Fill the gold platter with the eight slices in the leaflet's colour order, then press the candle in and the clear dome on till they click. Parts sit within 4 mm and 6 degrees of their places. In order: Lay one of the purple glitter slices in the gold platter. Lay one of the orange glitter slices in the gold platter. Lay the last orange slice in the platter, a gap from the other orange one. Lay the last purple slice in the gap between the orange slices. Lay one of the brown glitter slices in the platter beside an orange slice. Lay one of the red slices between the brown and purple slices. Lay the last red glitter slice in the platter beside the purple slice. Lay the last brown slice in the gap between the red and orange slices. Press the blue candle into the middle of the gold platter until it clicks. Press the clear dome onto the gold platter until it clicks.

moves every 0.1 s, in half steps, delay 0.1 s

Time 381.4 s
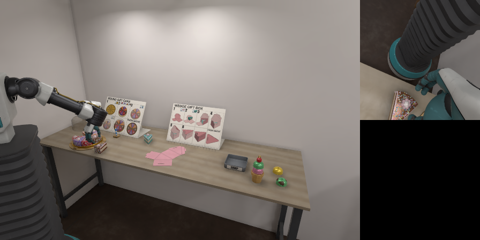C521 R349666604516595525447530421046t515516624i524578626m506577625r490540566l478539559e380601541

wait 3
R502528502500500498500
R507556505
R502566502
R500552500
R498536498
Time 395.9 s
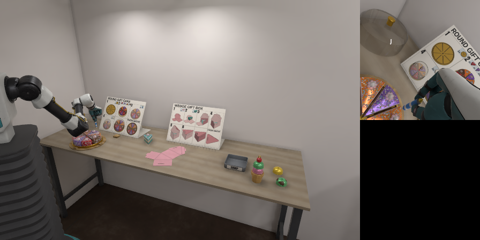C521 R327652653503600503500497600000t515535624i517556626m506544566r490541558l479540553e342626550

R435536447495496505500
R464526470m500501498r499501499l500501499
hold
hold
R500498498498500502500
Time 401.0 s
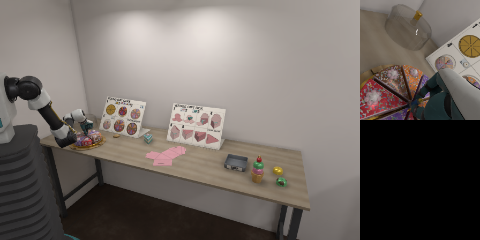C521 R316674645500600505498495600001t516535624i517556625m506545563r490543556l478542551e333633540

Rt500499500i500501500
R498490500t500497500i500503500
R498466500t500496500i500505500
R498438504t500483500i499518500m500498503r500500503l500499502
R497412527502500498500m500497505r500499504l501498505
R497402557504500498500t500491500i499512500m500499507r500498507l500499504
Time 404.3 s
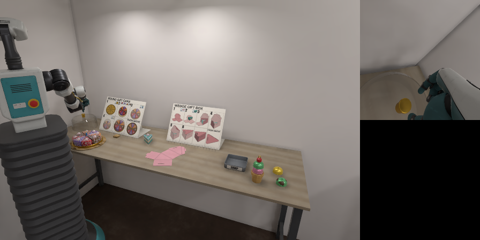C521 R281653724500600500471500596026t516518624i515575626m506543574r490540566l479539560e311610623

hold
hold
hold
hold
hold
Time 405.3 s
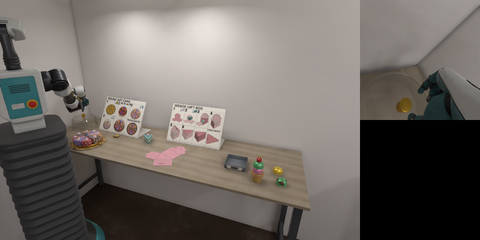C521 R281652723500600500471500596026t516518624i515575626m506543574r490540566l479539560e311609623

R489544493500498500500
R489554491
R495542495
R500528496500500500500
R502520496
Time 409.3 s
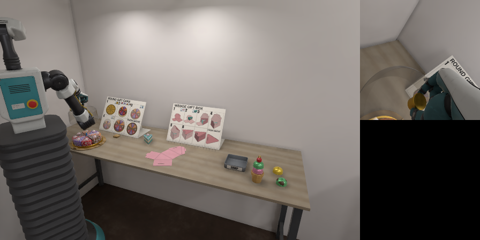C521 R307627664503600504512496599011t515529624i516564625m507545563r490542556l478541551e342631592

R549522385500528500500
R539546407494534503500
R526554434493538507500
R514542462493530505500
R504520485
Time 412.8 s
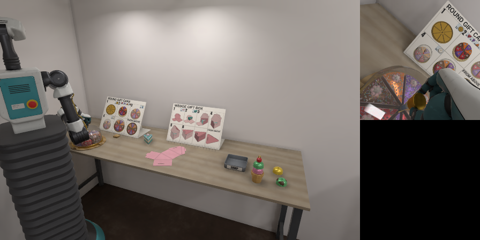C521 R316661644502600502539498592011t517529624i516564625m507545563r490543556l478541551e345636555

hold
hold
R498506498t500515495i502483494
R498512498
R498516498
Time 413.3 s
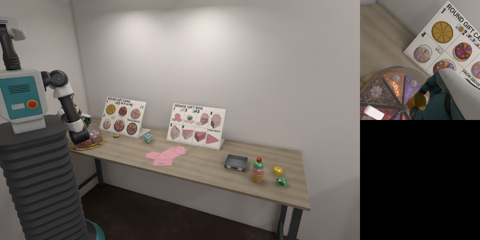C521 R316662644502600502539497592011t516528624i515564625m507545562r490543556l478541551e345636555

R498518498
R498522498
R498522498498500498500
hold
hold
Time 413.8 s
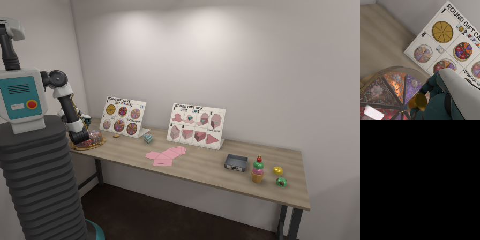C521 R316663644503600503539496592011t515528623i515563625m507545562r490543556l478541551e345636554

R498508500496500498500
R498496500494500499500
R498492500
R498490500
hold
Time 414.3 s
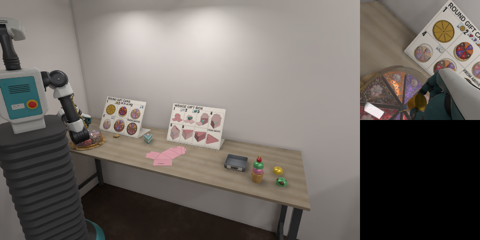C521 R316662645503600500539499592011t515528623i515563625m507545562r490543556l478541551e345636556

hold
hold
R496494498
hold
hold
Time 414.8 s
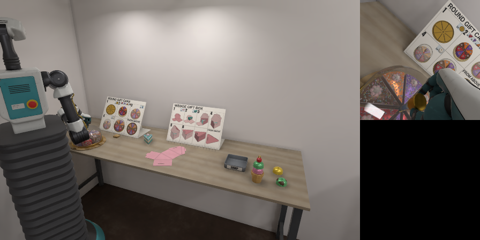C521 R316661644503600500539499592011t515528623i515563625m507545562r490543556l478541551e345636556

hold
R498500498502500502500
R498502498
hold
R498498498500498500500
hold
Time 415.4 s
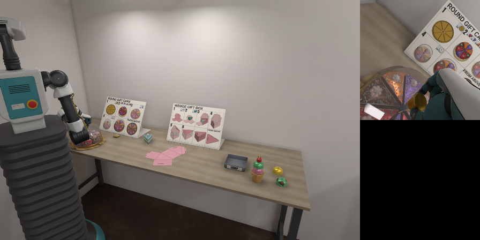C521 R316662644502600501538498592011t515528623i515563625m507545562r490543556l478541551e345636555

hold
Rt501512497i502488496
R498496500t500504499i500496499
Rt500499500i500501500
R498492500t500497500i500503500
R498472498t500495500i500505500
R496446500t500488500i500514500m500499505r500498503l500500503
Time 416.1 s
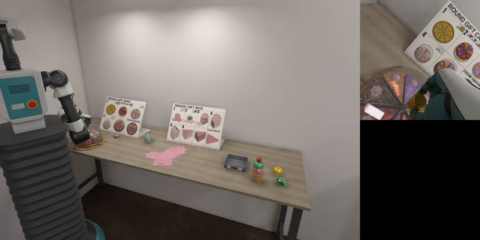C521 R316661644502600501538498593015t515525624i515566625m507545562r490543556l478541551e346636555

R496416500502502500500t500487500m500499506r500497504l500499503
R496398500502504500500t500493500i500508500m500501507r500498506l501498506
R496400500500502500500t500499500i500502500m500500506
R498418498498498500500m499500505r500500502l500500503
R498450498t500502501r500500502l500500502
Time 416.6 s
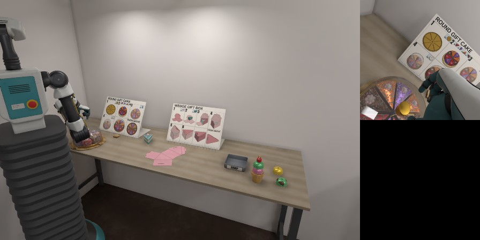C521 R316643645502600503539497592033t515514624i515579625m507544570r490540562l479539557e343637563

Rm500500502r500500502
Rr500500502
Rr500500502l501500501
hold
hold
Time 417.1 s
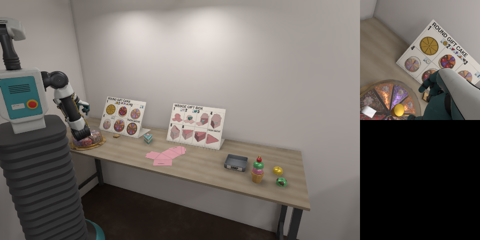C521 R316637644502600502538498592031t515516625i515579625m506544574r490540565l479539559e342636568

hold
hold
hold
hold
hold
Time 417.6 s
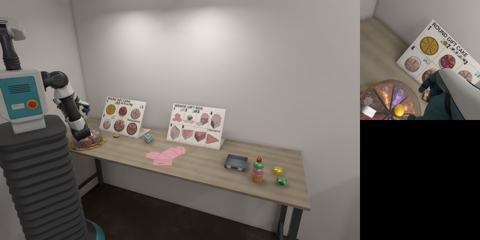C521 R316637644502600502538498592031t515516625i515579625m506544574r490540566l479539559e342636568

done
